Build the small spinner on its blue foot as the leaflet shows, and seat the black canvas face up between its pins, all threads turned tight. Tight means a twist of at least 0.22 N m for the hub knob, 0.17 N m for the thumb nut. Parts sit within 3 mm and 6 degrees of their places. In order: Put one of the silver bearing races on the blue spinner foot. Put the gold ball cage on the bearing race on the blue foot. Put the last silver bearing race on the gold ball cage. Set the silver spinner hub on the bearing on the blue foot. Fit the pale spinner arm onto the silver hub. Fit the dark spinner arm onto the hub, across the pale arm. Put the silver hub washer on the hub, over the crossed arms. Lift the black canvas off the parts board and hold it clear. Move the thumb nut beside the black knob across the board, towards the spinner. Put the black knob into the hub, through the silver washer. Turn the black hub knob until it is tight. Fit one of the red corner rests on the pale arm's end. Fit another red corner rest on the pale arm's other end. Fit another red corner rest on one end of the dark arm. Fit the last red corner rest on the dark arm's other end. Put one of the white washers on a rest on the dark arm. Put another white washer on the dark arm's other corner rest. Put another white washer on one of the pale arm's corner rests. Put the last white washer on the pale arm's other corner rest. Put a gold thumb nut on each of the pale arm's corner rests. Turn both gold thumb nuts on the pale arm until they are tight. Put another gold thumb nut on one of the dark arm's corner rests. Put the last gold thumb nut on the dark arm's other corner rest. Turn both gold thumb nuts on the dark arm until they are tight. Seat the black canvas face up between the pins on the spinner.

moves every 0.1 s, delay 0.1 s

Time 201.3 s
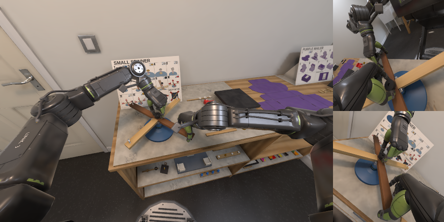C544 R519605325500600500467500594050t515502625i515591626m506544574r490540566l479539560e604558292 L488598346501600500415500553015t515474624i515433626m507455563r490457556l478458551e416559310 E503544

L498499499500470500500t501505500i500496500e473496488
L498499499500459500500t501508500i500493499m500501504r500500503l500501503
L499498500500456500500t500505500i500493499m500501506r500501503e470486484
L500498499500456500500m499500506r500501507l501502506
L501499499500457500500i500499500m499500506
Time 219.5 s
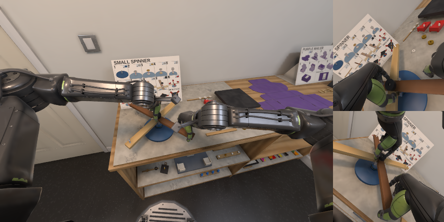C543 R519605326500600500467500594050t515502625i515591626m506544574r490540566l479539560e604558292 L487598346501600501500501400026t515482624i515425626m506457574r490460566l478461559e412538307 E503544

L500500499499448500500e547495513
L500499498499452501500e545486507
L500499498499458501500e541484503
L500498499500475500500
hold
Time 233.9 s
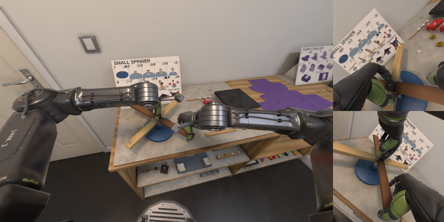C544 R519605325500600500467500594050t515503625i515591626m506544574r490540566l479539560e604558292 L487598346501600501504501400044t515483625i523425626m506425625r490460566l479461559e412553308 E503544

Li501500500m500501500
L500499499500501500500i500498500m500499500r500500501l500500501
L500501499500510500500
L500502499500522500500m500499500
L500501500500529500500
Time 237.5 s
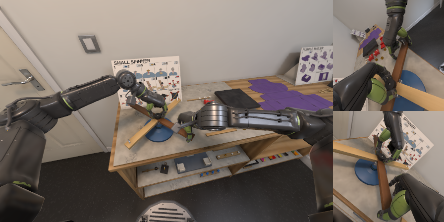C544 R519605325500600500467500594051t516501625i515591626m506544574r490540566l479539560e604558292 L487598346500600500401500485025t520473624i524432625m506435625r490460559l479460553e402559302 E503544

L500499498500510500500
L500499498500510500500t494481494r499499499
Rt498502500 L500499497500510500500
L500499497500511501500
L500499497500511501500i499512497r500499499l500499499
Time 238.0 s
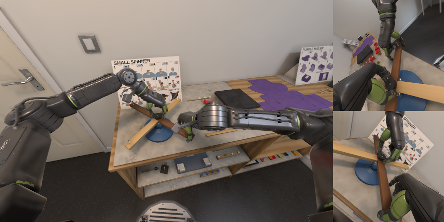C544 R519605325500600500467500594051t516502624i515591626m506544574r490540566l479539560e604558292 L487598346501600500400501503023t517472623i524432625m505436624r490458557l478459552e404561304 E503544

Rt497502501 L500499497500510500500
L500499497500510500500
Rt497502500 L500499497500511501500
L500499499500498500500
Lt493481494m501506498
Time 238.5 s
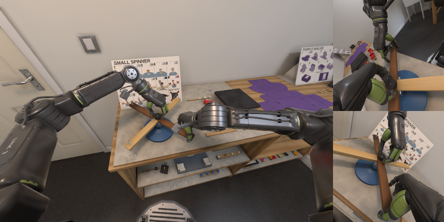C544 R519605325500600500467500594050t515502624i515591626m506544574r490540566l479539560e604558292 L488598346501600500402501518023t517472624i523432625m505437624r490457556l478458551e408562306 E503544

hold
hold
Rt499501500
Lt496487496i499508498m500505498
Lt499496499i500502499m500502499
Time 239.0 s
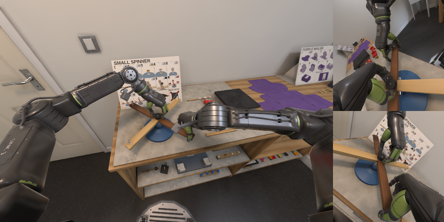C544 R519605325500600500467500594050t514503624i515591626m506544574r490540566l479539560e604558292 L488598346501600500401501513023t515472624i524432625m506436625r490457556l478458551e407562305 E503544

Lt500501500i500499500m500499500
Lt500503500i500497500m500496500
Rt500501500 Lt500505500i500495500m500493500
Rt501500500 Lt500508500i500493500m500489500r500502503l500501501
Rt501499500 Li500496500r500502506l501502505
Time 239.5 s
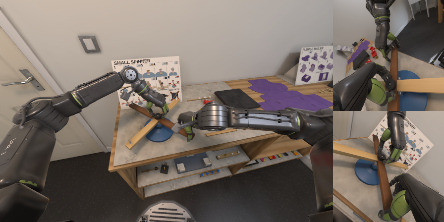C544 R519605325500600500467500594049t514503624i515591626m506544574r490540566l479539560e604558292 L488598346501600500401501513033t516477624i524427625m506431625r490457556l478458551e407562305 E503544

Rt501499500 Lt499504501i500499500m500496501r500501505l500502504
R500499499 Lr500500503l501502506
R500497499 L500498499r500500502
R500494499 Lr500500502l501500504
R500490499 L500497499r500500502l500500502
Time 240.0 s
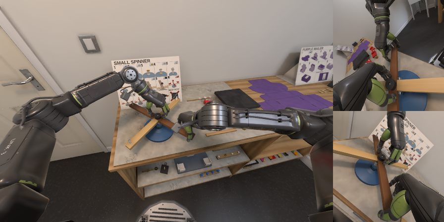C544 R519604325500600500467500594050t515503624i515591626m506544574r490540566l479539560e604558292 L488598346501600500401501513043t515482625i524424625m506424626r490459563l479461558e407562305 E503544

R500486498 L500493499r500500502
R500481498 L500483499r500500502
R501475499 L500475498
R507464501 L500473498
R516455505500501500500 L500477499
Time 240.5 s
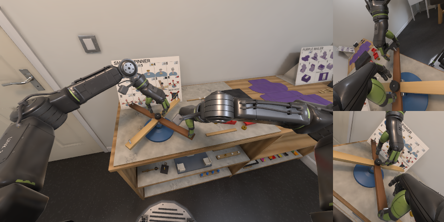C544 R520594325500600500467500594050t515503624i515591626m506544574r490540566l479539560e604554292 L488590346501600500401501513043t515482625i524425625m506425626r490459565l478461559e407559306 E503544

R530454509 L500483499
R543459513500501500500e526483472 L500488499
R552468516500501500500 L501493499
R556476517500501500500
R559484518500501500500
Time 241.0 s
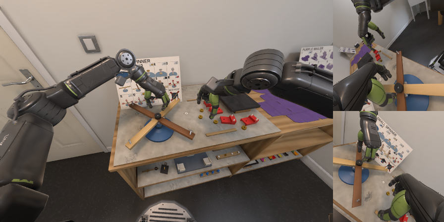C544 R541573332499600500469499595050t515503624i515591626m506544574r490540566l479539560e615545280 L488584346501600500401501513043t515482625i524425625m506425626r490459565l478461559e408555307 E503544

R560489519500502500500
R560494519
R558499518501501499500
R559504518500501499500
R558508518500501499500e507504485
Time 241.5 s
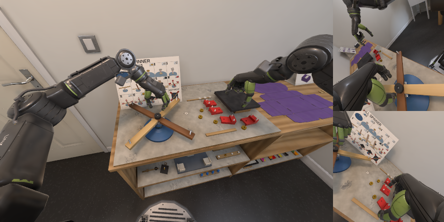C544 R574570343499600500471500596050t515503624i515591626m506544574r490540566l479539560e625549265 L487584346501600500401501513043t515482625i524425625m506425626r490459565l478461559e408555307 E503544

R558513519500502499500e505504489
R555517518e503506493
R554524517501501500500e502507495 Le501497499
R550530516501501500500
R546537514
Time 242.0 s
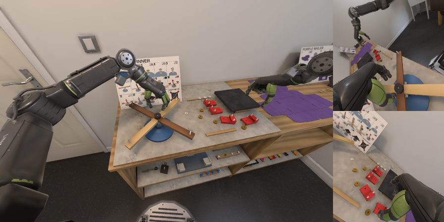C544 R605581353499600500473500596050t515503624i515591626m506544574r490540566l479539560e628552259 L487584346501600500401501513043t515482625i524425625m506425626r490459565l478461559e408555307 E503544

R538543512501501499500
R529547509
R519547506
R509538503
R503527501
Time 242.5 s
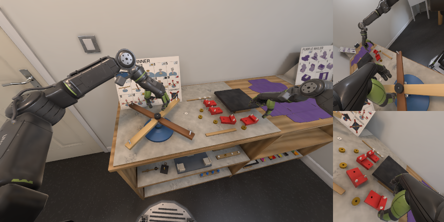C544 R622606358500600500474500597050t515503624i515591626m506544574r490540566l479539560e627559260 L487584346501600500401501513043t515482625i524425625m506425626r490459565l478461559e407555306 E503544

R500513500
hold
hold
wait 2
R499500499t500502500
R499508498499501500500t500506500i500496500
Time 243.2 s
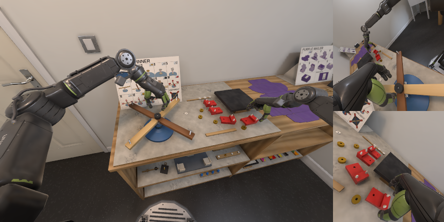C544 R623611359500600501474499597050t515503624i515591626m506544574r490540566l479539560e627561261 L487584346501600500401501513043t515482625i524425625m506425626r490459565l478461559e408555306 E503544

R499516498
R499519499t500505500i500496500
R499517499t500503500i500496500
R499514499i500496500
R499511499t500505500i500496500r500500499l500500499
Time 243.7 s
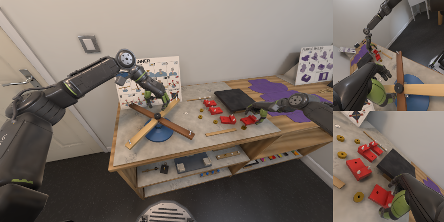C544 R623619358500600500475500597041t515509624i515586626m506544574r490540566l479539560e626564261 L487584346501600500401501513043t515482625i524425625m506425626r490459565l478461559e408555306 E503544

R499507499t501516499i501486499m500500497r500500497l501500498
R499505498t500505500i500495500m500500501r500500499l500500499e499500502
Rt500495500i500503500m500500501r500500501e500497502
Rt500491500i500507500l500500501
Ri500506500
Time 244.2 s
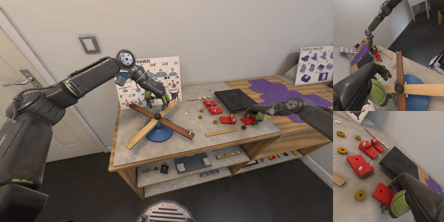C543 R623624358500600500475500597030t515516624i515579625m506543574r490540565l478539559e626564261 L487584346501600501401501513043t515482625i524425625m506425626r490459565l478461559e408555306 E503544

Rt500498500i499505500
Ri500501500
hold
R499498500i500499500
hold
hold
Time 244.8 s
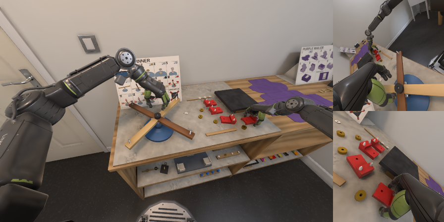C544 R623623358500600500475500597039t515510624i515584625m506544574r490540566l479539560e626564261 L487583346501600500401501513043t515482625i524425625m506425626r490459565l478461559e408554307 E503544

hold
Rt500505500i500495500
hold
Ri500495500
Rt500504500i500495500
Ri500495500
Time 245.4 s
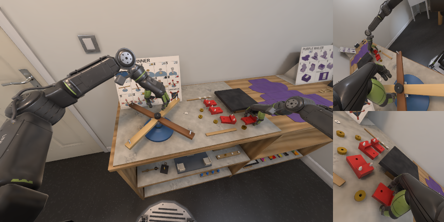C544 R623623358500600500475500597031t515515624i515578625m506544574r490540566l479539560e626564262 L487583346501600500401501513043t515482625i524425625m506425626r490459565l478461559e408554306 E503544

Rt500503500i500495500
Rt500504500i500499500
Rt500506499i500493499m500500499r500500499l500500499
Rt501514498i502486497m500500497r500500497l501500498
Rt501519496i502479495l501500497
R499496499m500500497r500500497
R499492499t501521496i502480495m500500497r500500497l501500497
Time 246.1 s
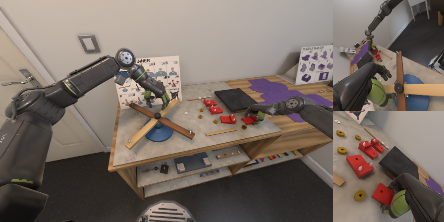C544 R623623358500600500475500597026t515518624i515574625m506544572r490540564l479539558e626564262 L487583346501600500401501513043t515482625i524425625m506425626r490459565l478461559e408554306 E503544

R499485499m500500497r500500497
R498479499m500500497r500500497l500500498
R499477499m500500497r500500497l500500498
R499480499
R499486499t502520496m500500497r500501498l500501498
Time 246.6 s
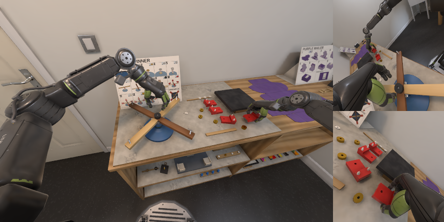C544 R623615358500600500475500597025t515518624i515573625m506544567r491540559l479539554e627562261 L487583346501600500401501513043t515482625i524425625m506425626r490459565l478461559e408554306 E503544

hold
hold
Rm500501498r499501499l500501499
hold
hold
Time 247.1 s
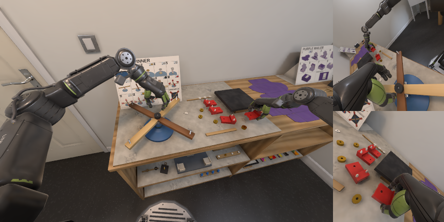C544 R623612358500600500475500597026t515518624i515573625m506544564r490541557l479540552e627561261 L487583346501600500401501513043t515482625i524425625m506425626r490459565l478461559e408554306 E503544

R487485495500498499500r500501499l500501499 L492495503500499500500
R474473492500496499500 L485492508500498500500
R459467488500495500500 L478493512500496500500
R448469485500494500500 L475498514500496501500
R443473483500492500500 L480502511500497501500
